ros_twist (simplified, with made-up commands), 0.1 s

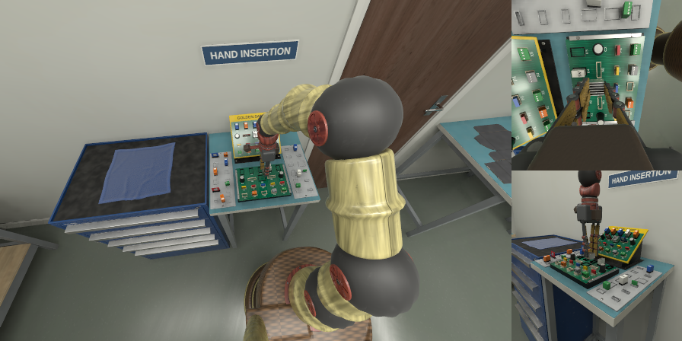R 532 103 86, 0 -1 -100, -100 -6 0, 29. Camera 47 188 821, 55 -4 -83, -8 -100 0

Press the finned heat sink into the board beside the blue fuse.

twist: {linear: {x: -0.010, y: 0.028, z: -0.056}, angular: {x: 0.00, y: 0.00, z: 0.00}}
gripper: {position: 0.019}
